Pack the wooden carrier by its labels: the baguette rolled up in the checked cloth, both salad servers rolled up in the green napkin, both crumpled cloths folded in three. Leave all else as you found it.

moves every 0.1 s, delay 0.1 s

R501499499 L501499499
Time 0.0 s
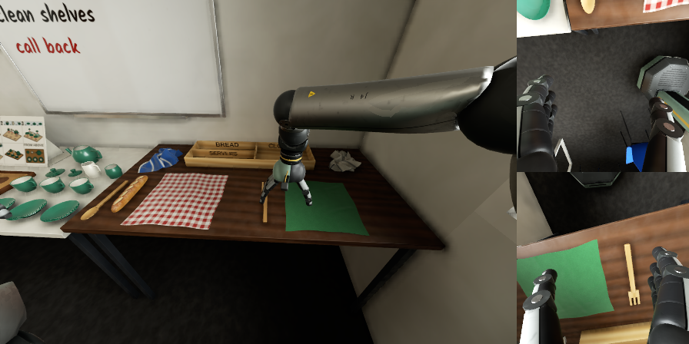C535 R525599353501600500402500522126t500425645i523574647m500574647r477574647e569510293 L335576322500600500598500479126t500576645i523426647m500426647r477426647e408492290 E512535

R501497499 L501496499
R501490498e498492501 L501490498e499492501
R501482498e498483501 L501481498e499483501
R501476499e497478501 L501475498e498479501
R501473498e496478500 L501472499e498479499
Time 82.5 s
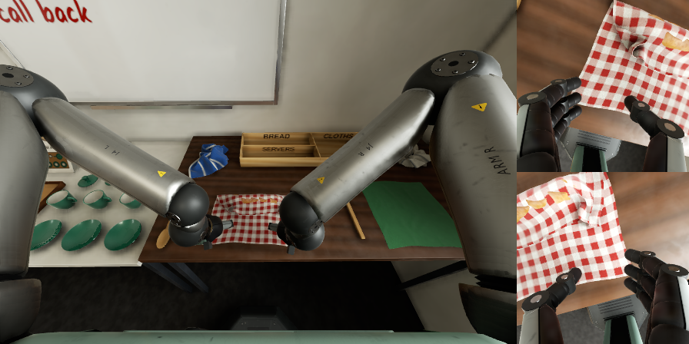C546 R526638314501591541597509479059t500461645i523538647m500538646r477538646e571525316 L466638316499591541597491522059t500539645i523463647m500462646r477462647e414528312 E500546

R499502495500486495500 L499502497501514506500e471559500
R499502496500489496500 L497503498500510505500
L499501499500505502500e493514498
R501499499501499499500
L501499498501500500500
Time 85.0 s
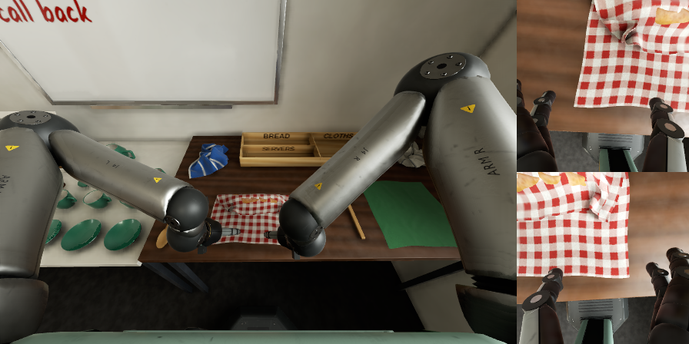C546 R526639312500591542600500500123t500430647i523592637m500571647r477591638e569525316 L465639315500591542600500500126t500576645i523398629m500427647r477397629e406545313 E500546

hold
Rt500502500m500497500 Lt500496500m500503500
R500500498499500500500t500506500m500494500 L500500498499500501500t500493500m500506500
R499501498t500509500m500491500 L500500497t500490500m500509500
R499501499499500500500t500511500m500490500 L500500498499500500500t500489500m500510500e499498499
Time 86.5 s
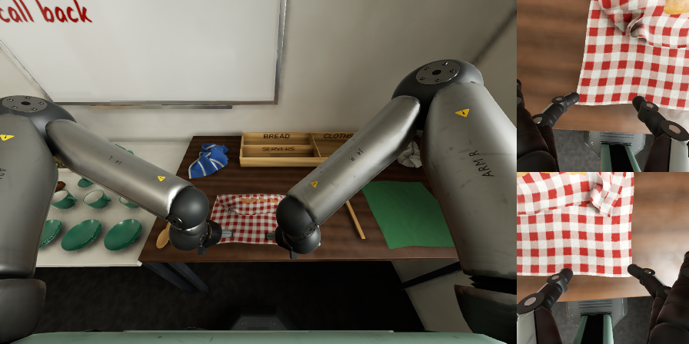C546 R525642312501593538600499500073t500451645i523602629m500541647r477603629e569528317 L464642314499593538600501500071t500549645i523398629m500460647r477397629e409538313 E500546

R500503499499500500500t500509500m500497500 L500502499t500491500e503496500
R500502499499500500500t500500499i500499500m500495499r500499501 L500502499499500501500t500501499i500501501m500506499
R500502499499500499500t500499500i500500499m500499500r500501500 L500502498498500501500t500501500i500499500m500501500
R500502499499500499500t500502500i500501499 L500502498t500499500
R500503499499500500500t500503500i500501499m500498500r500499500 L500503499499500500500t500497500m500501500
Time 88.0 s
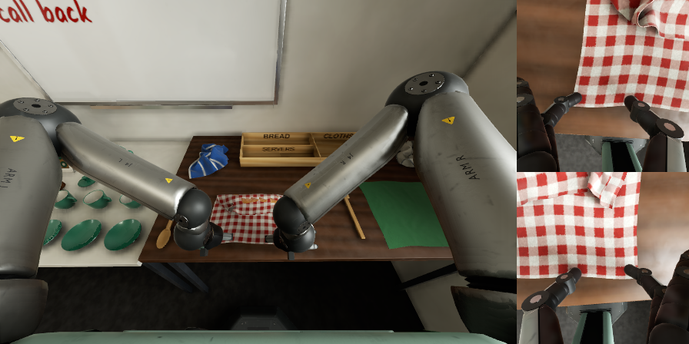C546 R524647312502594534600498500059t500460645i523601631m500537647r477600631e569532318 L464647313498594535600502500059t500539645i523401632m500463647r477401632e410540314 E500546

R501503499r500502498 L500503499
R500502499 L501502499
R500502499 L501502499
R501503499 L500502499
R501503499r500503498 L500503499r500496496
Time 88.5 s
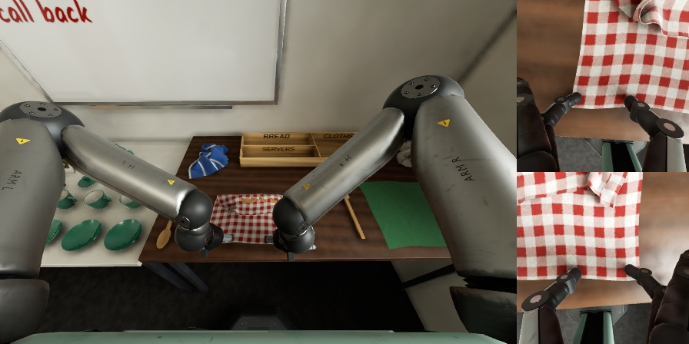C546 R524649312502594534600498500059t500461645i523601631m500537647r477598633e569533319 L464649313498594535600502500058t500539645i523401632m500463647r477401632e410542314 E500546

R501504499
Rr500504496 L500503499
Rr500503497 Lt500501500r500496496
Rt500499501
hold
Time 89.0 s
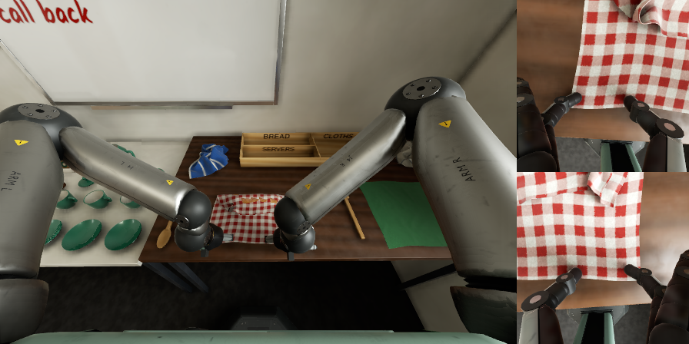C546 R524649312501594534600499500058t500461644i523601631m500537647r477601630e570534319 L464649314499594535600501500058t500538645i523401632m500463647r477401633e409542314 E500546

Lr500496496
Rt500500501i500502498m500499500 Lt500500501i500497497m500501500
R500503499t500504500i500501499m500493499r500499501 L501502499t500495500i500498498m500508499r500497497
R499503499t500509499i500498502m500487498r500495504 L502502499t500491499i500501501m500514497r500501500
R498503499t500512498i500495504m500482496r500494505 L502502499t500488498i500504503m500518496r500503503
R499503499t500510499i500492506m500489498r500494505 L502502499t500490499i500506505m500511498r500505504
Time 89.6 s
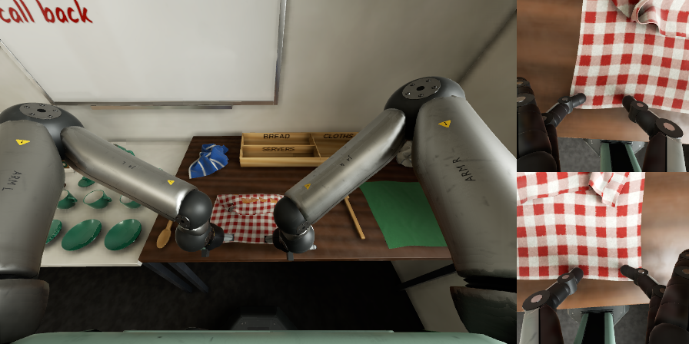C546 R524649312501594534600500500048t500464644i523599632m500529646r477600631e570534319 L465649314499594535600501500046t500536644i523403634m500472645r477404635e409542314 E500546

R499503499t500512499i500492506m500489498r500494505 L502502499t500489499i500506505m500509499r500504503
R500502499i500493505m500496500r500493505 L502502498i500507505m500504501r500505503
R500502499t500501501i500503498m500508503r500505496 L502502498t500500502i500494495m500491503r500494495
R500503499t500499501i500511491m500508503r500509493 Lt500501502i500489491m500492503r500489491
R499503499t500500501 L501502499499500501500t500501502i500486489
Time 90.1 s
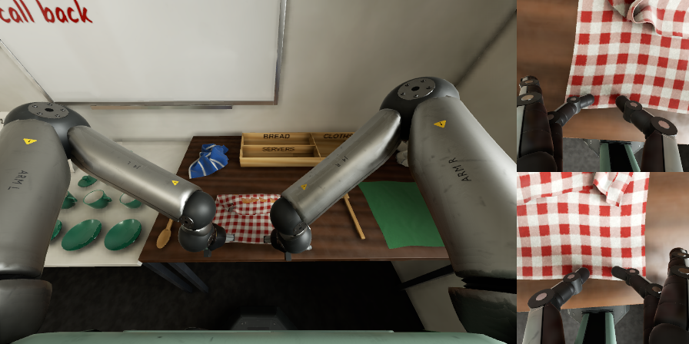C546 R522649312501594534600499500032t500472644i523593637m500522645r477595635e568534319 L467649314499594535600501500031t500527644i523409638m500478645r477407637e412542315 E500546

R498502499m500500501 L502502499t500500501i500491492m500500501
R498502499t500499501m500498500 L503502499i500496496m500503499
R498503499t500502500i500502498m500491498r500499501 L503502499t500497500i500501500m500509498r500501501
R498503499t500506499i500498501m500485496r500495504 L503502499t500493499i500506505m500515496r500505504
R497502499t500508499i500495504m500484495r500492506 L503502499t500492498i500506505m500516495r500506505
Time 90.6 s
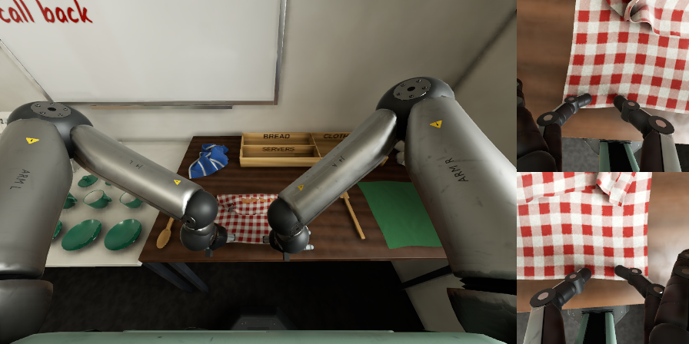C546 R521649312501594534600499500028t500476643i523599632m500521646r477602630e566534319 L468649314499594534600501500026t500523644i523399630m500479645r477398630e413542315 E500546

R498502499t500508499i500494505m500487496r500493506 L503502499t500492498i500506505m500513496r500506505
R499502499t500505500i500495504m500495499r500494505 Lt500494499i500506505m500505499r500506505
R499502499t500507499m500495499r500493505 L502501498t500493499i500507505m500505500r500506505
R499502499t500504500i500497502m500500501 L502501499t500497500i500507504m500500501r500507505
R499502499t500506499m500496499 L503501499t500494499i500507504m500505499
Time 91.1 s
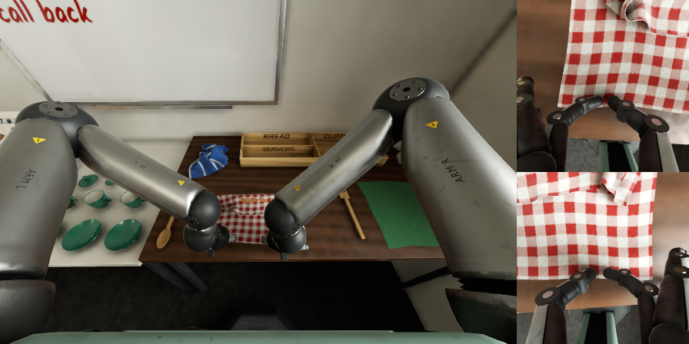C546 R520649312501594534600499500006t500483642i523590639m500507642r477591638e565534319 L469649313498594534600501500003t500515642i523408638m500493642r477407637e415542316 E500546

R499501499t500503500m500499501r500495503 Lt500497501i500507504m500501501
R499501499t500505499m500495499r500495503 L503500499t500495500i500507504m500505499r500502501
R498501499t500502501i500501499m500499501r500494503 Lt500498501i500507504m500501501r500503502
R498501499t500505500m500495499r500496502 L503501499t500495499i500506503m500506498
R498501499t500502501m500499501r500496502 L503501499t500498500i500505502m500503499r500503502
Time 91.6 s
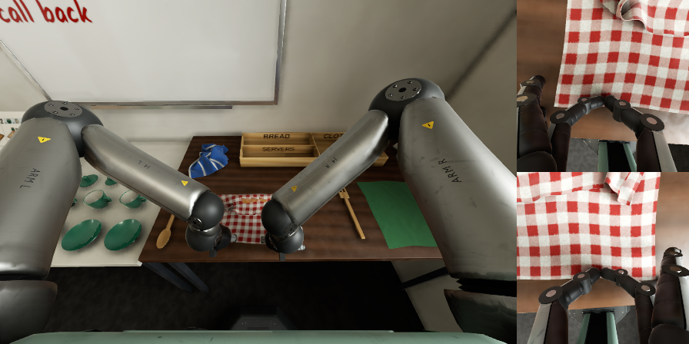C546 R519649312502594534600498500000t500488642i523586642m500504642r477585642e563534319 L470649313498594534600502500000t500510642i523419644m500495643r477412641e416542317 E500546

R498501499t500504499m500494498r500495502 L503501499t500495499m500507497r500501500
R498501499t500505499m500493497 L503500499m500508497r500500499
Lr500501500
Rr500494503 Lt500496499m500509497r500504502
Rt500504499m500492497 Lr500507504
L501501499t500495499m500510496r500506503
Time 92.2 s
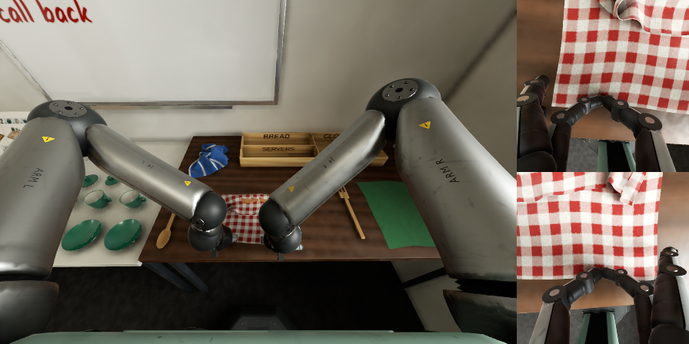C546 R518649312502594534600498500000t500491642i523584643m500504643r477582643e562534319 L471649313498594534600502500000t500508642i523423645m500495644r477414641e418542317 E500546

hold
Rt500505499r500496502 Lt500495498r500504502
Rm500491496 Lt500495498m500511495r500505502
hold
Rt500505498
Rt500505498m500490496 Lr500505502
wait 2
Rt500506498 Lr500504502
R501500499498500500500t500505499i500503498m500491496r500497501 L500500500498500500500i500498499m500510496r500502501
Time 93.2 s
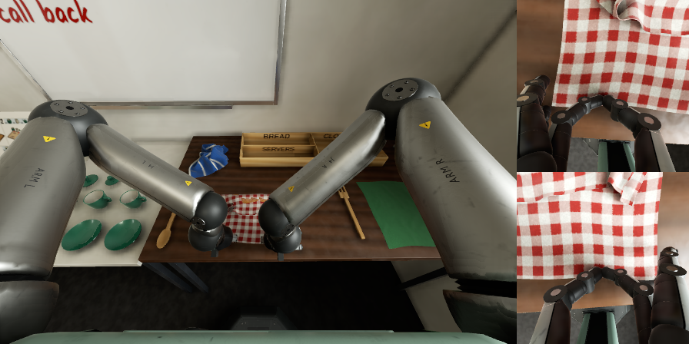C546 R518649312502594534600497500000t500491642i523584643m500504644r477581643e562534319 L471649313498594534600503500000t500508643i523423645m500495644r477419643e419542317 E500546

R503497500494500500500t500499500i500512492m500498499r500505497 L497497500494500500500t500501500i500490495m500502499r500494497
R506494500490500500500t500493502i500516488m500509502r500511494 L494493500490499500500t500508502i500483491m500492502r500488494
R506491501489500501500t500490502m500514503r500518489 L494491501489499499500t500511502i500481488m500487502r500483490
R506490500489500501500i500509493m500513502 L494491500489500499500i500485489r500487491
R507490500488500500500t500494501r500512491 L494490500488500500500i500489491r500492493
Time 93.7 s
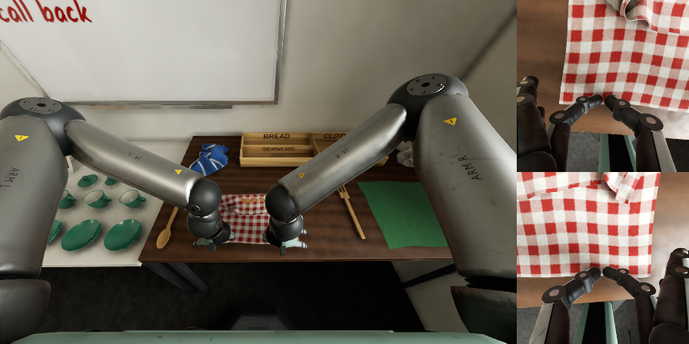C546 R520647312503597522600497500006t500486644i523594636m500510645r477590639e571532318 L469647313497597522600503501005t500513644i523408638m500490645r477408638e410540314 E500546

R506491501488500500500 L494490501488500500500
R506491501488500500500i500504496r500505496 L494491501488500500500r500492493
R506492500490500500500i500504496 L495493501490500500500
R503496500 L498496500r500493494
Lr500498498
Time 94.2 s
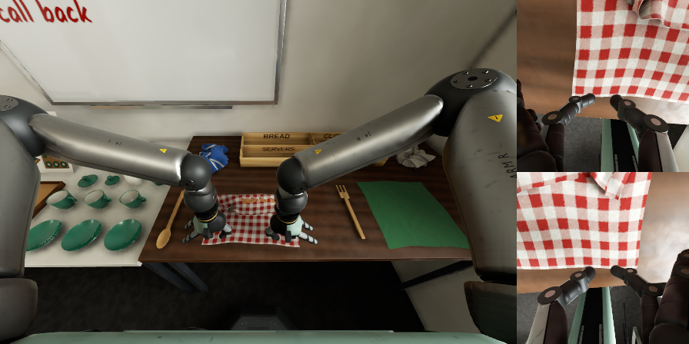C546 R523643312503600501600497501020t500481645i523599633m500518646r477603629e582530315 L466643314497600501600503500019t500519645i523398629m500482646r477399631e403537310 E500546

hold
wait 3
L500500499
Le503498501
L500500499
hold
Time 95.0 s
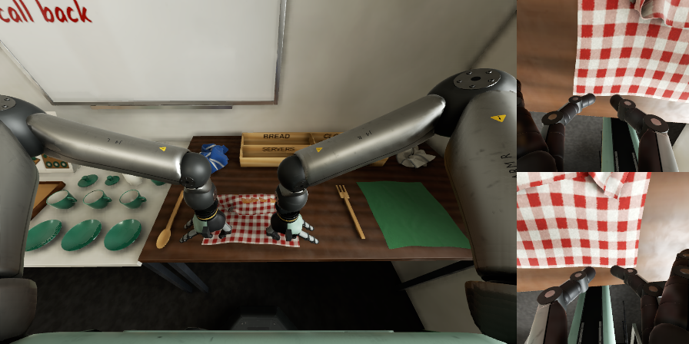C546 R523643312503600500600497501020t500481645i523599633m500518646r477603629e582530315 L466643314497600500600503500019t500519645i523398629m500482646r477397629e403537310 E500546

hold
hold
Lt500506502i500503502m500494502r500503502
Lt500522505i500511508m500479504r500511508
Lt500540505i500520514m500459504r500520514
Lt500548500i500524515m500455500r500524515
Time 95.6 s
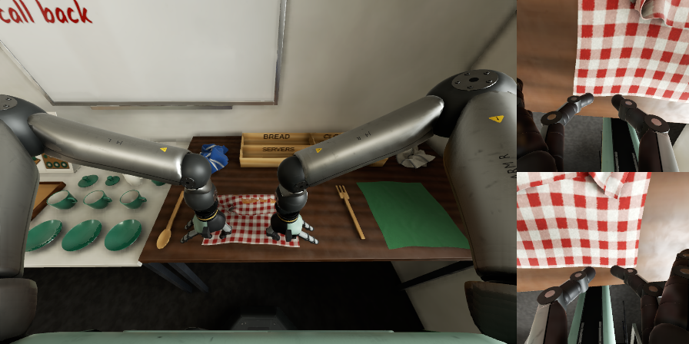C546 R523643312503600500600497501020t500481645i523599633m500518646r477603629e582530315 L466643314497600500600503500030t500524647i523401631m500476648r477401632e403537310 E500546

Lt500541495i500520511m500466497r500520511
Li500512506m500478495
Lt500514495r500505502
hold
Ri500502498 Lt500503499
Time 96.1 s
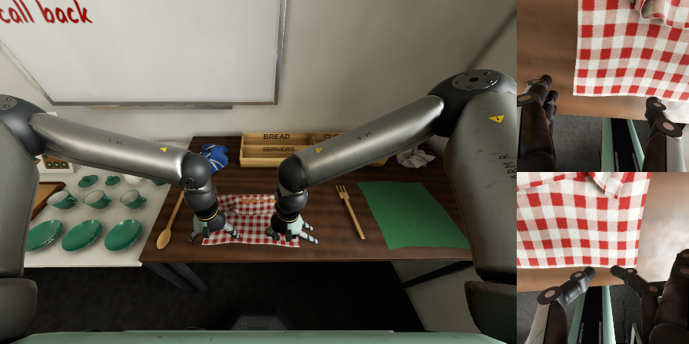C546 R523643312503600500600497501020t500481645i523599633m500518646r477603629e582530315 L466643314497600500600503500126t500573646i523425646m500428647r477426647e403537310 E500546

Rt500494502i500499500m500505502r500497502
Rt500479505i500494504m500521505r500489508
Rt500458504i500486509m500541504r500480514
Rt500450499i500481510m500545500r500476514 Lt500499500
Rt500461496m500534496r500480511
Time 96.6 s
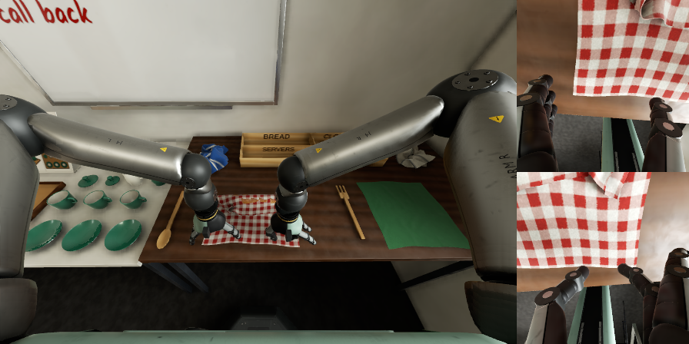C546 R523643312503600500600497500053t500465650i523589640m500536651r477594636e582530315 L466643314497600500600503500126t500576645i523426647m500426647r477426647e403537310 E500546

Rm500522495
Rt500488496i500497501r500495502
Ri500499500
Rt500497498i500498500m500501499r500498500 Lt500499500i500501500m500501500r500501500
R501499499t500503499i500495500m500496500r500496500 L500500499t500495500i500505500m500504500r500505500
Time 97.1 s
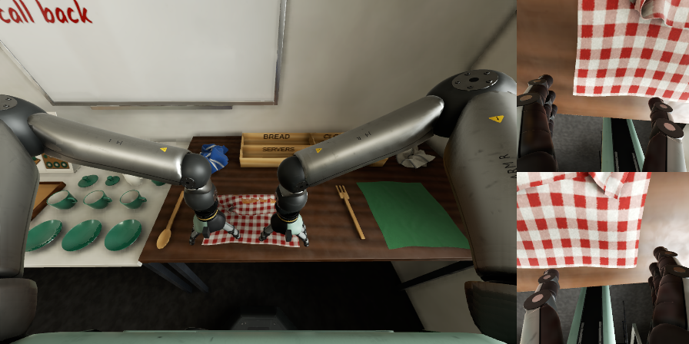C546 R523643312503600500600497501126t500426646i523575647m500573647r477574647e582530315 L466643314497600500600503500126t500575645i523426647m500426647r477426647e403537310 E500546

Rt500507500i500492500m500492500r500493500 Lt500492500i500508500m500508500r500508500
R501500499t500509500i500490500m500490500r500490500 Lt500490500i500510500m500510500r500510500
Rt500510500i500489500m500490500r500489500 L500499499t500490500i500510500m500511500r500510500
Rt500509499i500489499m500490499r500489499 Lt500491500i500511500m500511500r500511500
Rt500507499i500489499m500490499r500489499 Lt500493500i500511500m500510500r500511500
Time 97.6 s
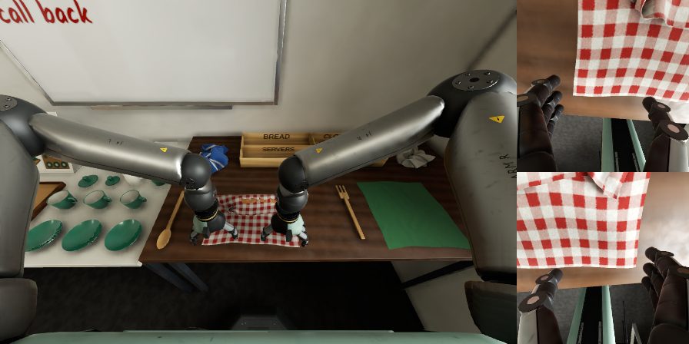C546 R523643312503600500600497501110t500435646i523563647m500563647r477563647e583531315 L465643314497600500600503500110t500565645i523437647m500437647r477437647e403537310 E500546

Rt500506500i500489500m500490500r500489500 Lt500494500i500511500m500511500r500511500
Rt500506500i500489500m500490500r500489500 Lt500494500i500511500m500511500r500511500
Rt500507499i500489500m500489500r500489500 Lt500493500i500511500m500511500r500511500
Rt500508500i500488500m500489500r500488500 Lt500492500i500511500m500511500r500511500
Rt500509500i500495500m500490500r500495500 Lt500491500i500509500m500509500r500510500
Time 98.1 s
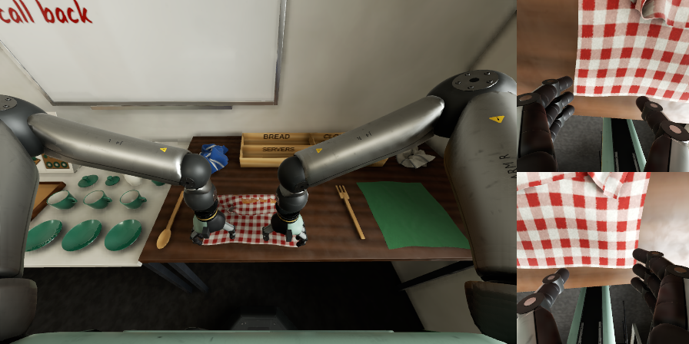C546 R523643312503600500600497500086t500444645i523546646m500548647r477546647e583531315 L465643314497600500600503500085t500556646i523453647m500453647r477453647e403537310 E500546

Rt500510500i500495500m500495500r500495500 Lt500491500i500505500m500504500r500505500
Rt500510500i500497500m500496500r500497500 Lt500490500i500504500m500504500r500503500
Rt500510500 Lt500490500
Rt500501500i500498500m500497500r500498500 Lt500500499m500503499r500503499
Rt500500499i500499500m500499500r500499500 Lt500502499m500501499r500501499
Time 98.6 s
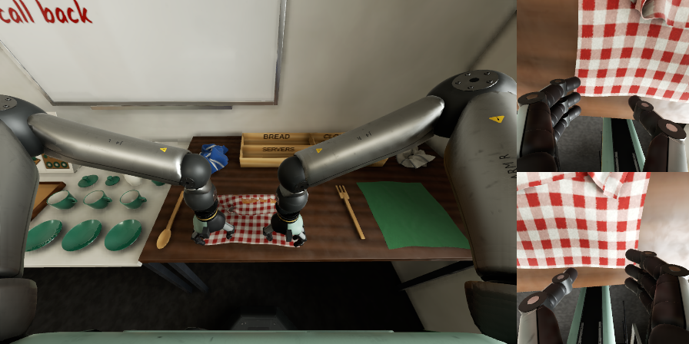C546 R523643312503600500600497501065t500456645i523538646m500538647r477538647e583531315 L465643314497600500600503500065t500544646i523462647m500462647r477461647e403537310 E500546

Rt500502500 Lt500500499
Ri500499500m500499500r500499500 Lt500495499m500499500r500499500
Rt500509499i500496499m500496499r500496499 Lt500495500
Rt500502500i500499500m500500499r500499500 Lt500497500i500502499m500501500r500501500
Rt500501500i500501500m500501500r500501500 Lt500492499i500505499m500504500r500505500
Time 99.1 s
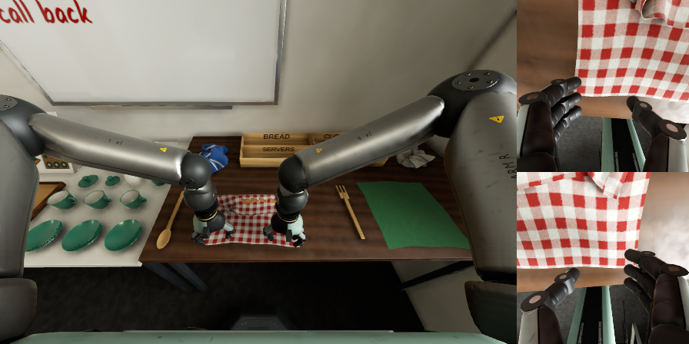C546 R523643312503600500600497501059t500459645i523537646m500537647r477537646e583531315 L465643314497600500600503500061t500542645i523463647m500463646r477462646e403537310 E500546

Rt500499500 Lt500499500i500499500m500500501r500500501
L500500499t500499500i500498500m500499500r500499500
R501500499 L499500499m500498500
L499500499
R501500499 L499500499
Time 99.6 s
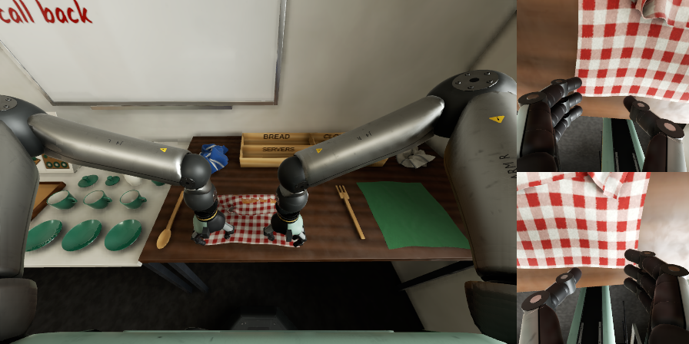C546 R523643312503600500600497501059t500461645i523538646m500537647r477538646e583531315 L465643314497600500600503500057t500538645i523463646m500463647r477463646e402537310 E500546

R502500499
R502501499 L500501499
R501501499 L500501499
hold
R501501499 L499500499
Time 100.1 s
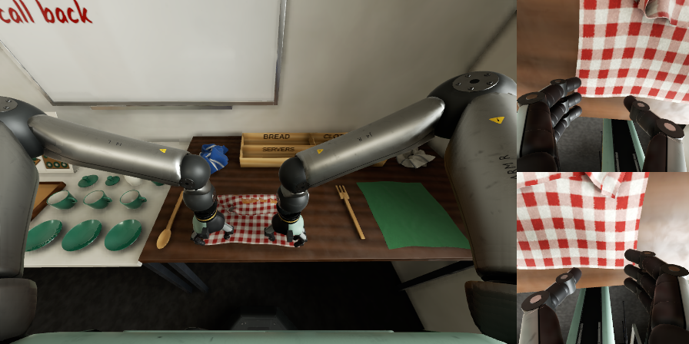C546 R524644312503600500600497501059t500461645i523538646m500537647r477538646e583531315 L465644314497600500600503500058t500538645i523462646m500463647r477463646e402538310 E500546

R501501499 L499501499
R501501499
R501501500 L500501499
R501501499 L500502499
R500501499
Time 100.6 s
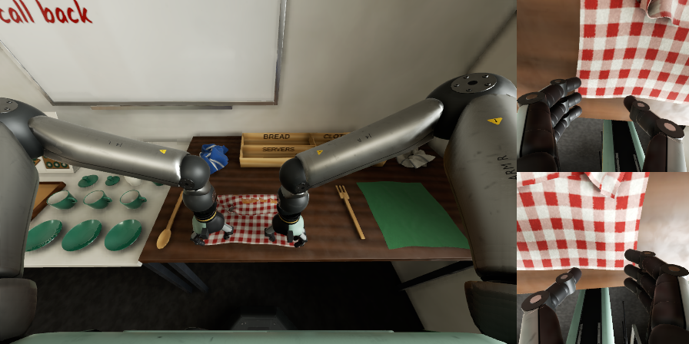C546 R524645312503600500600497501059t500461645i523538646m500537647r477538646e583532315 L464645314497600500600503500058t500538645i523462646m500463647r477463646e402538310 E500546

R500501499 L500501499
R500502499 L500501499
L500501499
R501501499 L500501499
R501501499 L500502499
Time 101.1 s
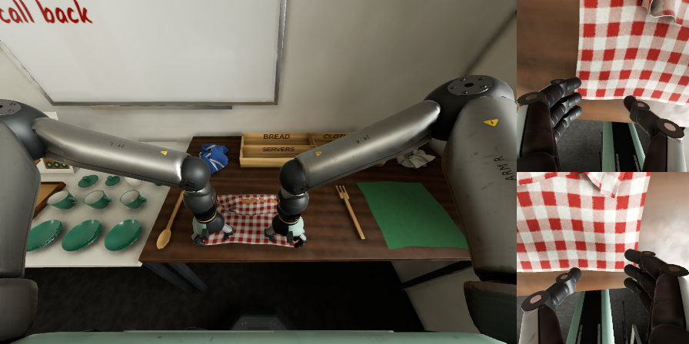C546 R524646312503600500600497501059t500461645i523538646m500537647r477538646e583532316 L464646314497600500600503500058t500538645i523462646m500463647r477463646e402539310 E500546

R500502499 L500502499
R500502499 L500502499
R500502499 L500502499
R500503499 L500502499
R500503499e498499500 L500502499
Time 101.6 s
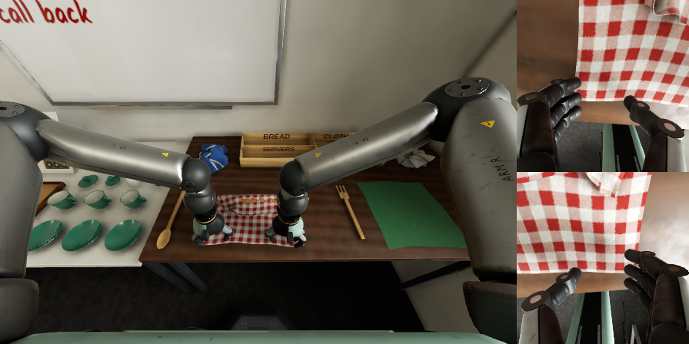C546 R525647312503600500600497500059t500461645i523538646m500537647r477538646e583533316 L464647314497600500600503500058t500538645i523462646m500463647r477463646e402540310 E500546

R500502499e498499500 L501502499
R501502499 L501502499
R501502499 L500502499
R501502499 L500502499
R500502499 L500502500
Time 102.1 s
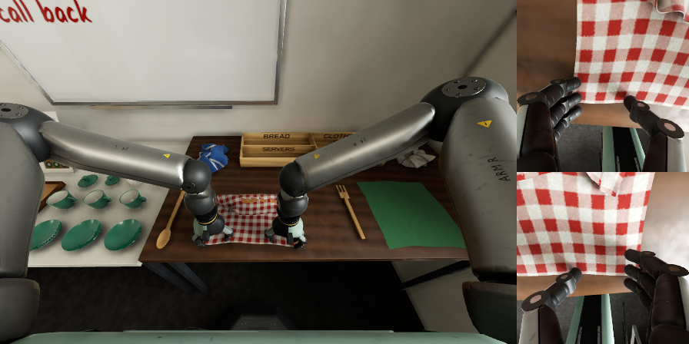C546 R525648312503600500600497500059t500461645i523538646m500537647r477538646e582533316 L464648313497600500600503500058t500538645i523462646m500463647r477463646e402541310 E500546

R500502499 L501502499
R500502499 L500502499
R500502499 L500503499
R501502499 L500503499t500502501
L500503499
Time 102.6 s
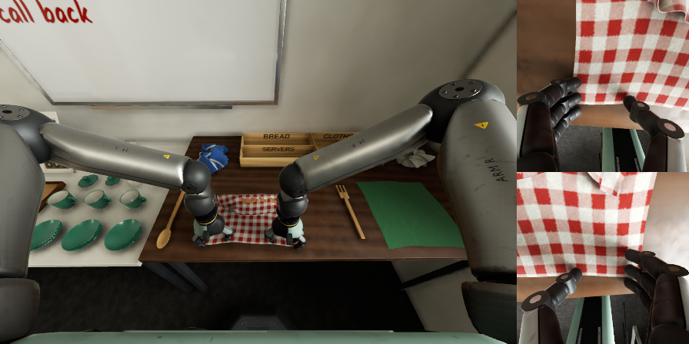C546 R524649313502600501600498500058t500461644i523538646m500537647r477538646e582534316 L464649314498600500600502500057t500538644i523462646m500463647r477463646e402541310 E500546

R501502499t500499501
hold
Rt500500501i500499500m500499500r500499500 Lt500500501i500501500m500501500r500501500
R500502499t500502500 L501503499t500498500
R499503499t500508499i500496500m500496500r500496500 L502504499t500493500i500504500m500504500r500503500
R498503499t500514498i500493499m500493499r500493499 L502504499t500488498i500507499m500507499r500506499
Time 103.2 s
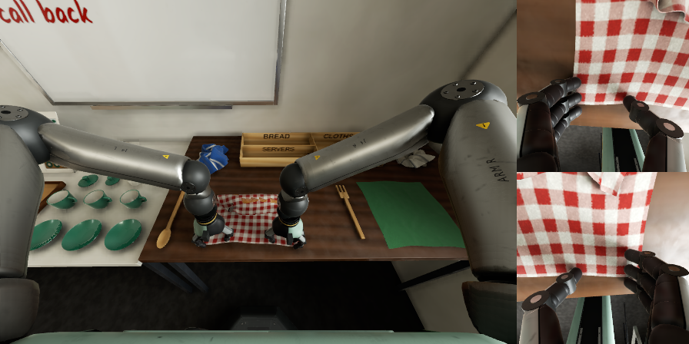C546 R524649313502600501600498500058t500462645i523537646m500537647r477537646e583534316 L464649314498600500600502500057t500537645i523463646m500463646r477463646e402541310 E500546

R498503499t500517497i500491499m500490499r500491499 L502504499t500483497i500509499m500510499r500509499
R499503499t500516497i500491499m500490499r500491499 L501504499t500484497i500509499m500509499r500509499
R500503499t500515497i500492499m500492499r500492499 L500504499t500485497i500508499m500508499r500508499
R500503499i500493500m500493500r500493500 L500504498t500487498i500507500m500507500r500507500
R500502499t500509499m500495500 L500503498
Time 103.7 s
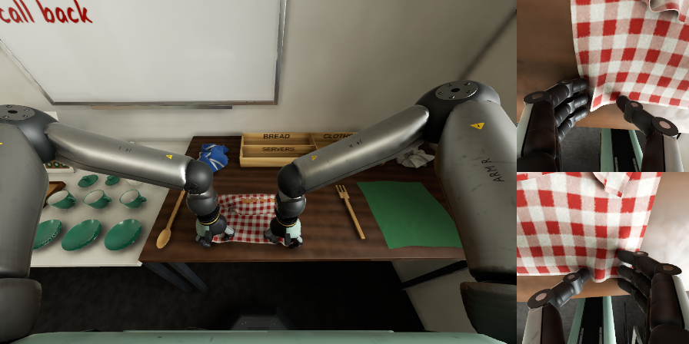C546 R523649313502600501600498501035t500474643i523527645m500527645r477527645e581535317 L466649314498600501600502500036t500527643i523472645m500473645r477473645e403541311 E500546

R499502499t500504500 L500503498t500493499
R497502499t500500501 L502503499t500498500i500503500m500503500r500502500
R497502499t500498502m500499501 Lt500501502i500502501m500502501
R498502499t500493503i500502501m500502501r500501501 L503503498
R498502499i500501501m500501501r500501501 L503503498
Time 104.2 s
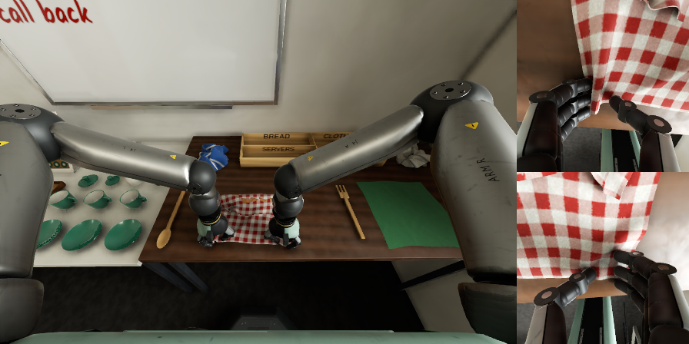C546 R522650313503600501600497500023t500482642i523523645m500522645r477523645e579535317 L467649314497600501600503500022t500518642i523478645m500478645r477477645e405541312 E500546

R497502499t500494503i500502501m500502501 L503503499t500501501i500502500m500502500r500502500
L503503499t500498500i500504500m500504500r500504500
R497503499t500501501i500499500m500499500r500498500 L503503499
Rt500507498i500495499m500495499r500495499 L502503498t500500501m500502500
Rt500511496i500492498m500492498r500492498 Lr500501501
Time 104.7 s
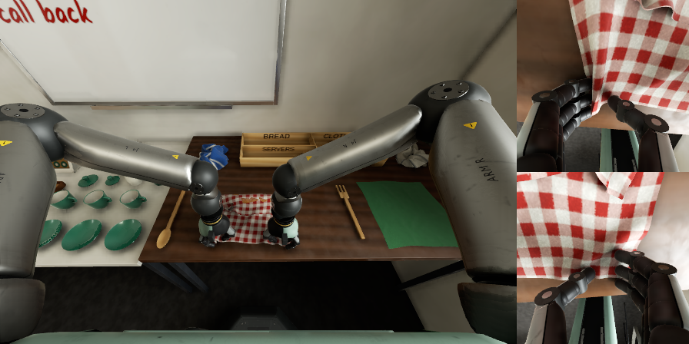C546 R521649313503600501600497500026t500481643i523524646m500524646r477524646e579535318 L468649314497600501600503500017t500515642i523480645m500481645r477480645e406542313 E500546

Rt500508498m500493499 Lt500503502i500500501m500500501r500500501
R500502499t500504500i500497500m500497500r500496500 Lt500504502
Rt500499502r500499501
Rt500497502m500501501
Rt500496502i500501501r500501501
R499502499t500496502m500501501 L501504498t500500501i500502500m500502500r500501500
